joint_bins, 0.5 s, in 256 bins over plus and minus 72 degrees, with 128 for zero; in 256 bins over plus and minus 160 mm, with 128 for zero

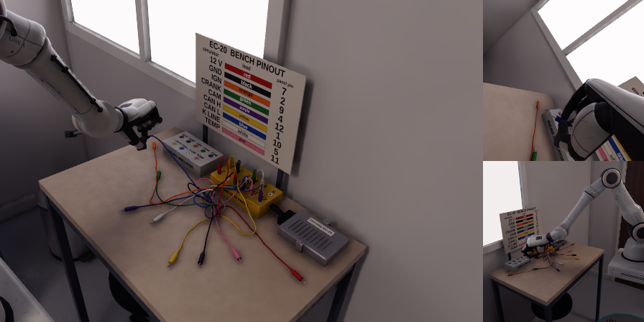R joints -26 27 117 16 -29 -18, 686 299 121, 47 -3 -88, 72 60 36, 0, tips 25 54 154, 26 78 156, 9 64 88, -14 61 79, -31 60 72. Torso joints 582. Base. Camera 57 -570 778, 65 51 -57, 65 -76 6

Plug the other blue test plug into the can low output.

136 134 126 98 103 112 0 128 128 128 128 128 128 128 128 128 128 128 128 128 128 128 128 128 128 128
